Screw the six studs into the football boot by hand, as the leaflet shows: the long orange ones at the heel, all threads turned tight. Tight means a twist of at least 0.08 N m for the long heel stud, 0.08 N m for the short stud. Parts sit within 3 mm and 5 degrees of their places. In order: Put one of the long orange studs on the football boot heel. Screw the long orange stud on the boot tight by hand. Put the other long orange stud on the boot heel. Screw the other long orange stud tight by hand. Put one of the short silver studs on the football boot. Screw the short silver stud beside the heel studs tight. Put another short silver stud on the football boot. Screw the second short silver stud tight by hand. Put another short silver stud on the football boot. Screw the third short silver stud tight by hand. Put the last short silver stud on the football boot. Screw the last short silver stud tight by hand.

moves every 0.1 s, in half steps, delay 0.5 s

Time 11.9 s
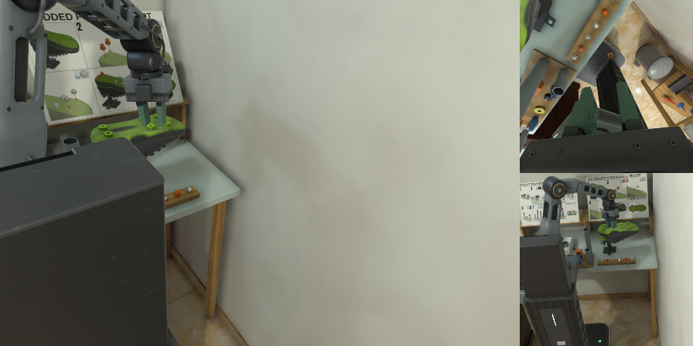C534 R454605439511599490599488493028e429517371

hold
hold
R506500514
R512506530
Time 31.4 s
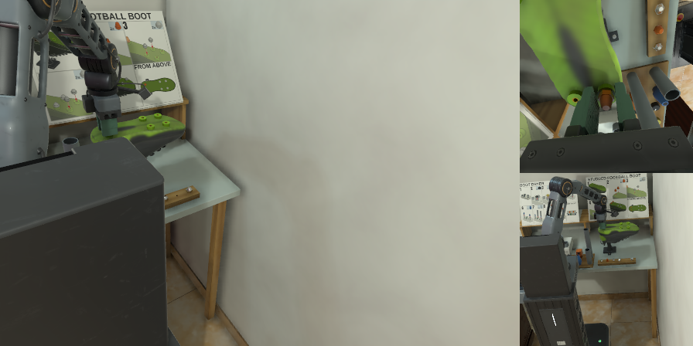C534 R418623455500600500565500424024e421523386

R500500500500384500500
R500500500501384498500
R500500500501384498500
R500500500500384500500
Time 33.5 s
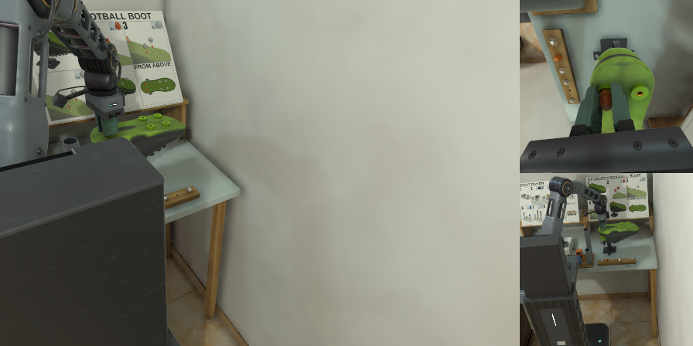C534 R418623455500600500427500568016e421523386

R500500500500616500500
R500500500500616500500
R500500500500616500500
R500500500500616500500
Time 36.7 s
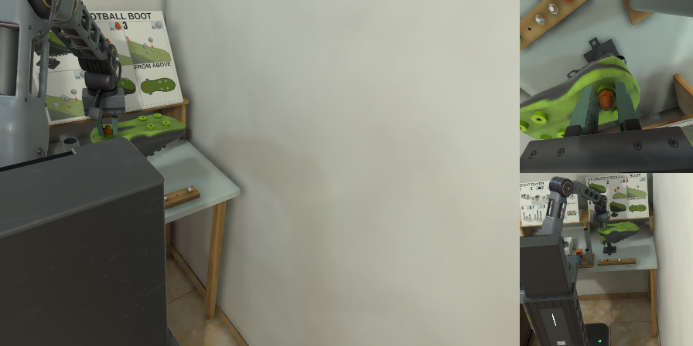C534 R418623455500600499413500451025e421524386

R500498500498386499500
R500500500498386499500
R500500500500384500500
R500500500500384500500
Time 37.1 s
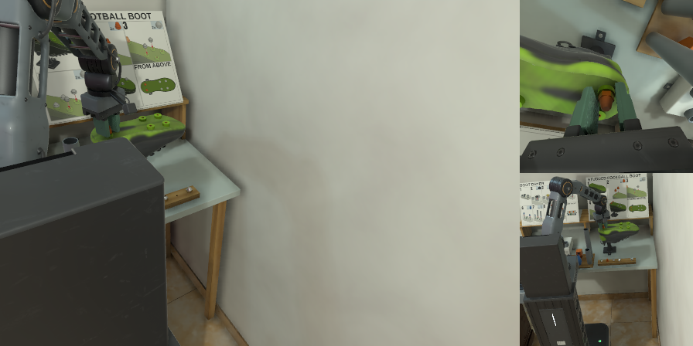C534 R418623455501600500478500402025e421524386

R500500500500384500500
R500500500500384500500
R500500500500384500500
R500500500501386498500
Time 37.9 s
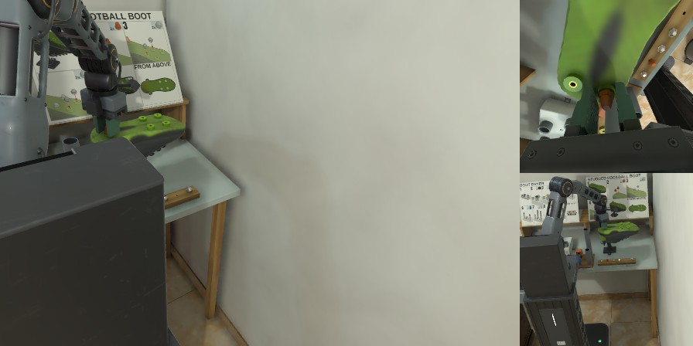C534 R418623455500600500599500487025e421524386

R500500500501384498500
R500500500500384500500
R500500500500386500500
R500500500500384500500
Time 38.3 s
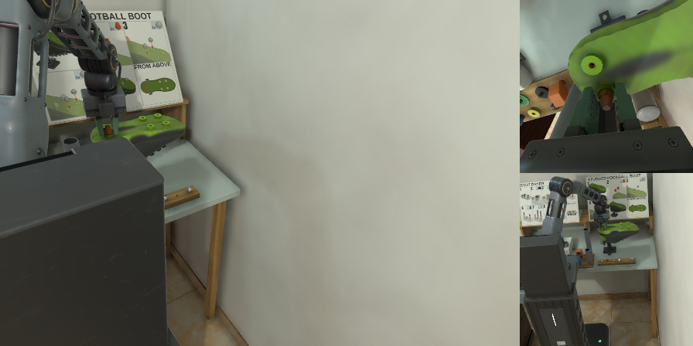C534 R418623455500600500583500556025e421523386

R500500500500388500500
R500500500500406500500
R500500500500428500485
R500500500500458500500
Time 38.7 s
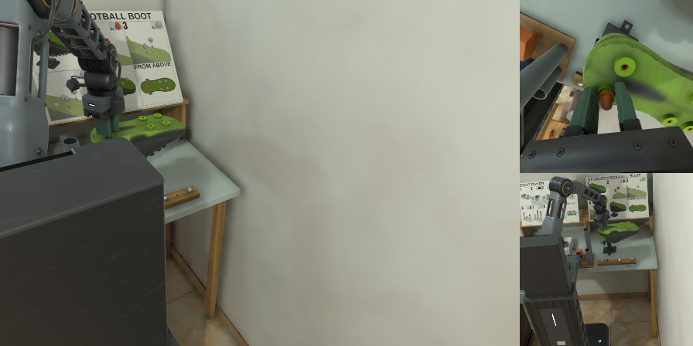C534 R418623455500600500504500600025e421524386

hold
hold
hold
hold
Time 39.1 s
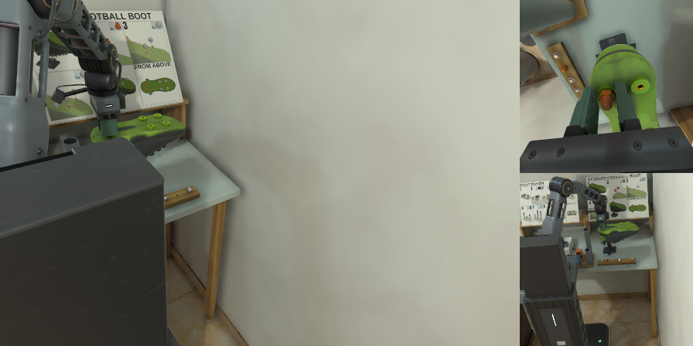C534 R418623455500600500436500577025e421524386

hold
hold
R500500500500546500500
R500500500500592500500
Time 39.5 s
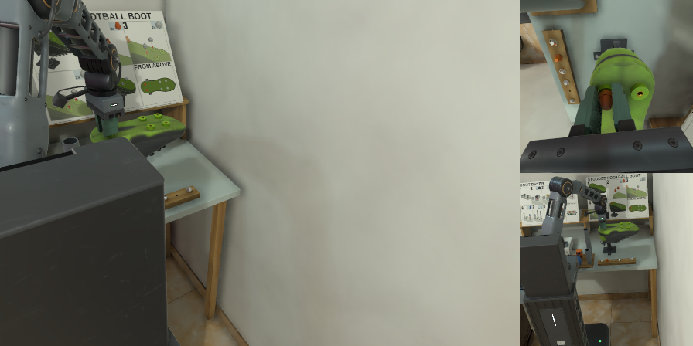C534 R418623455500600500427500569016e421524386

R500500500500614500500
R500500500500614500500
R500500500500616500500
R500500500500616500500
R500500500500616500500
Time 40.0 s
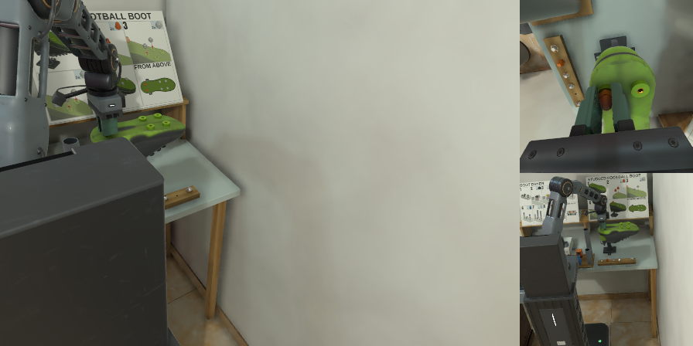C534 R418623455500600500444500583016e421524386

R500500500500616500500
R500500500502616501500
R500502500502616501500
R500502500501616502500
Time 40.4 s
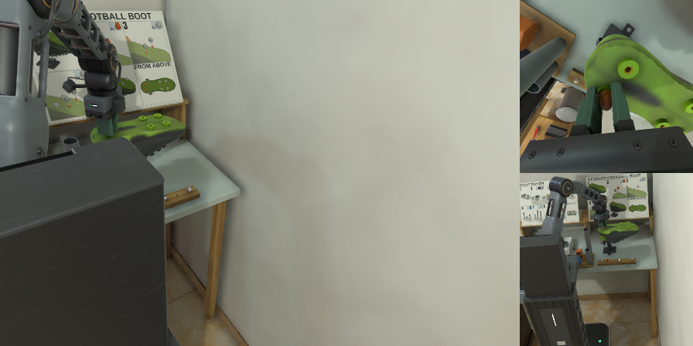C534 R418623455501600500523500597016e421524386

R500502500499616502500
R500502500499616502500
R500502500500616500500
R500502500500616500500
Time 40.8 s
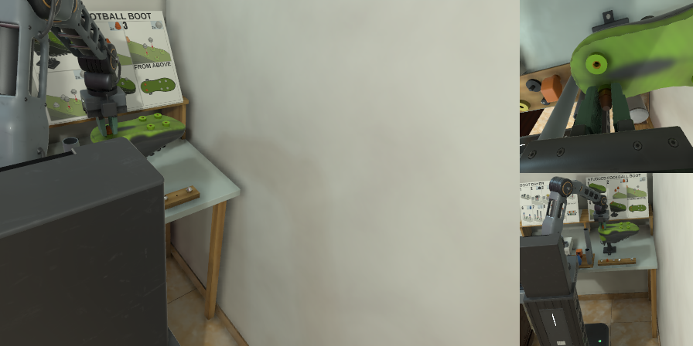C534 R418623455501600500592499540016e421524386

R500502500500616500500
R500502500500616500500
R500502500502616501500
R500502500502616501500
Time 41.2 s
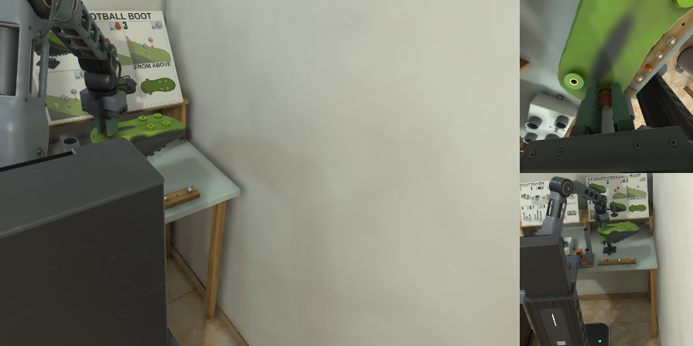C534 R418623455501600500591499459016e421524386

R500502500502616501500
R500502500499618502500
R500502500499616502500
R500502500500616500500
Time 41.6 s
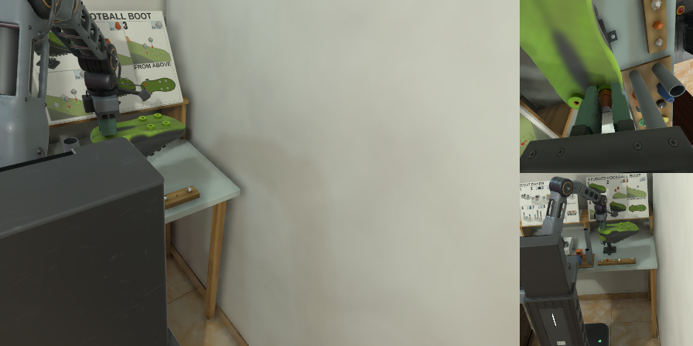C534 R418623455501600499530499405016e421524386

R500502500500612500510
R500502500502596501508
R500502500502572501500
R500502500500540500500
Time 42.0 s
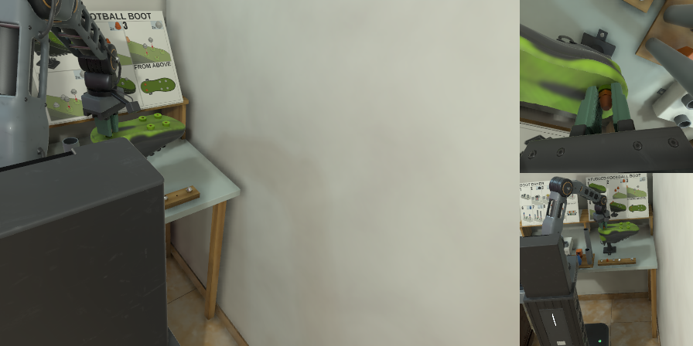C534 R418623455500600499459500409016e421524387

hold
R500498500500500500500
R500498500500490500500
R500500500500454500500
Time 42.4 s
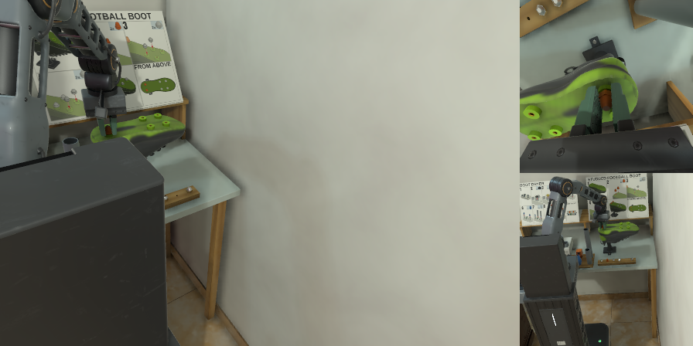C534 R418623455500600500406500465018e421524386

R500500500500416500500
R500500500500396500500
R500498500500390500500
R500500500500390500500
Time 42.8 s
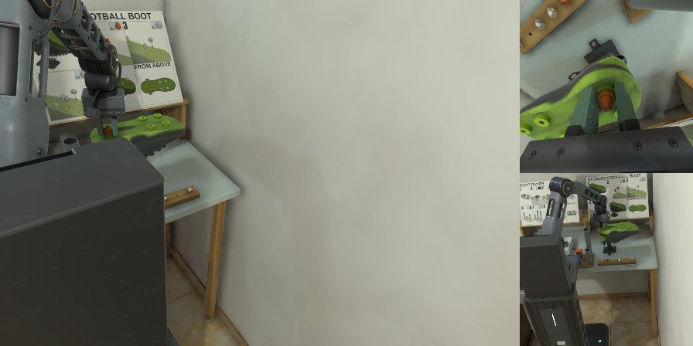C534 R418623455500600500405500470024e421524387

R500500500501390498500
R500500500501390498500
R500498500500390500500
R500498500498390499500
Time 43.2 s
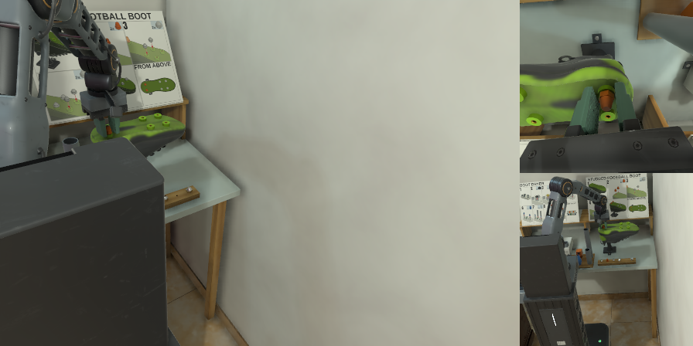C534 R418623455500600500446500416024e421524387

R500500500498392499500
R500500500500390500500
R500500500500390500500
R500500500500390500500
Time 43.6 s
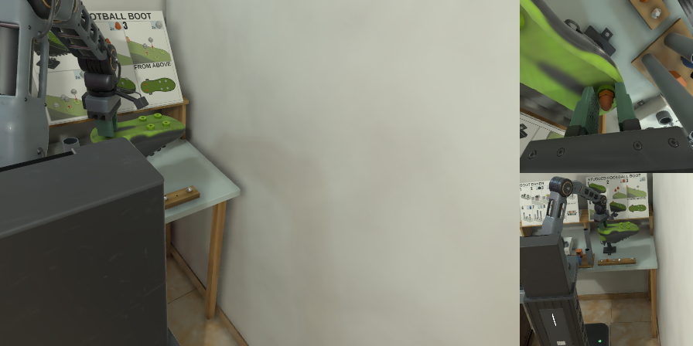C534 R418623455500600500522500402024e421524386

R500500500500390500500
R500500500500392500500
R500500500501392498500
R500500500501390498500
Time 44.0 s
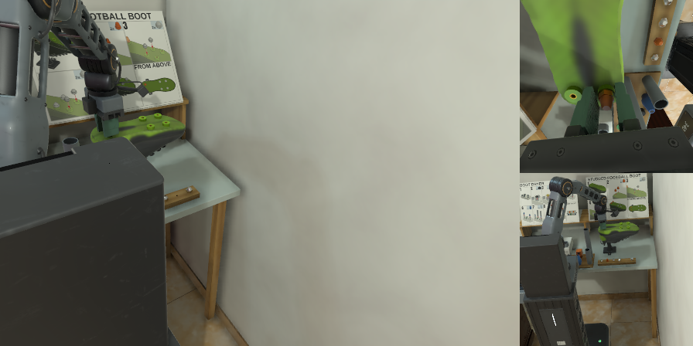C534 R418623455500600500584500446024e421524386

R500500500498390499500
R500500500498390499500
R500500500500394500500
R500500500500410500500
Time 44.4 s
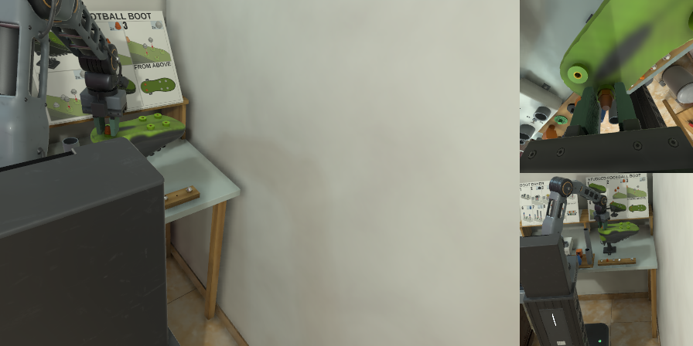C534 R418623455500600500599500512024e421524386

R500500500500430500486
R500500500500460500500
R500500500500484500500
hold
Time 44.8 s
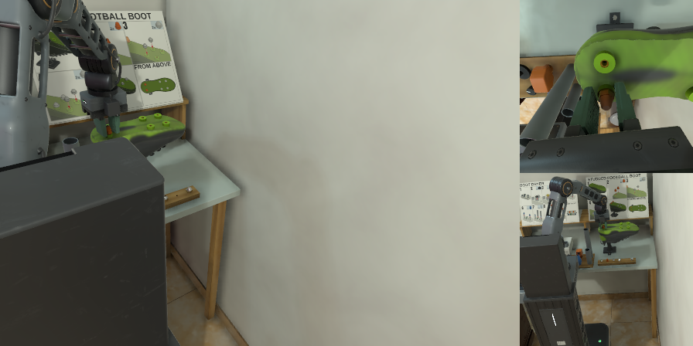C534 R418623455500600499554500584024e421524386

hold
hold
hold
hold
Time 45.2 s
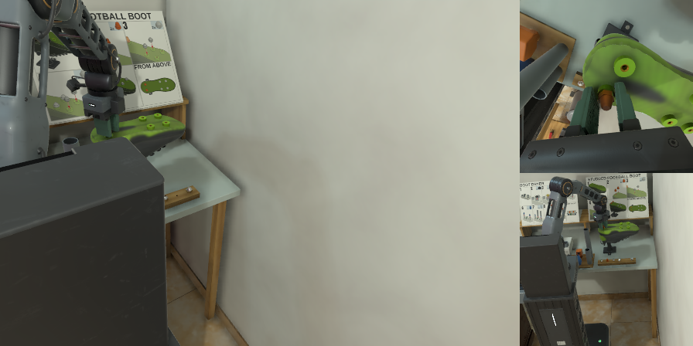C534 R418623455500600499523501597017e421524386

R500500500500544500490
R500500500500586500500
R500500500500606500500
R500500500500606500500
R500500500500608500500
R500500500500608500500
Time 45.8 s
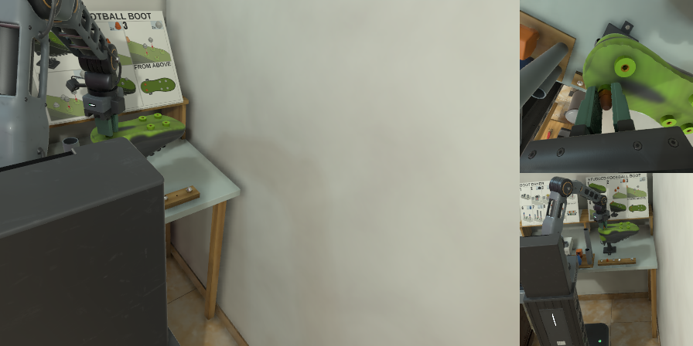C534 R418623455500600499525501597016e421524386

R500500500502606501500
R500500500502606501500
R500500500500608500500
R500500500500608500500
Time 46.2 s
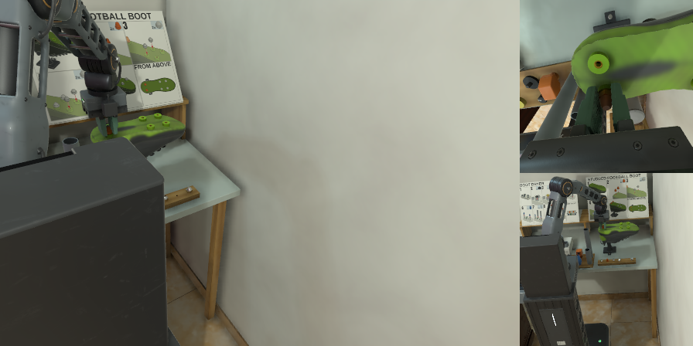C534 R418623455500600499584500554016e421524386

R500500500500608500500
R500500500502608501500
R500500500502608501500
R500500500499608502500
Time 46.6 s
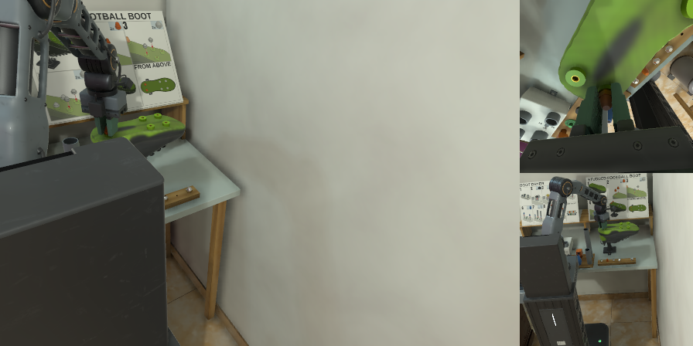C534 R418623455501600500595499470016e421524386

R500500500499606502500
R500500500502606501500
R500500500502608501500
R500500500500606500500
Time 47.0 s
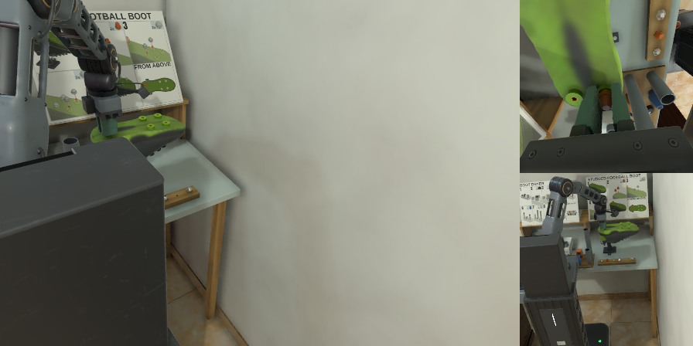C534 R418623455501600500547499412016e421524386

R500500500500596500500
R500500500500582500500
R500500500500566500500
R500500500500550500500
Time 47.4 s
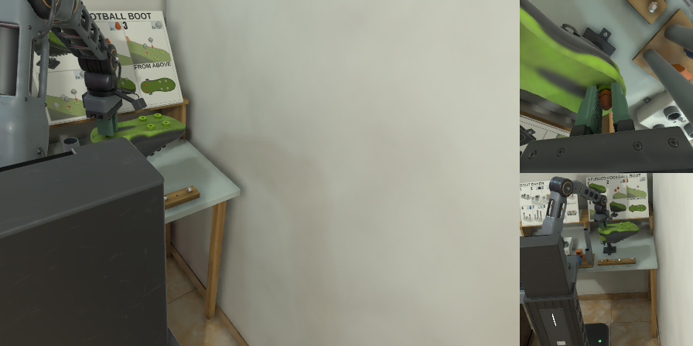C534 R418623455500600500472500404016e421524386

R500500500502530501500
hold
hold
R501500498498502499510
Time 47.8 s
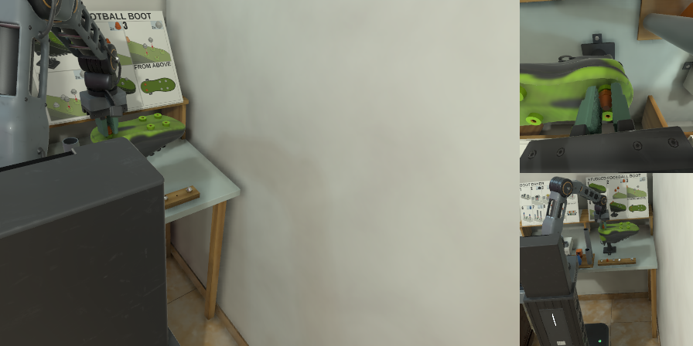C534 R418623455501600499423500436017e421524387

R501500498498502499507
hold
R501498498500500500500
R500498500
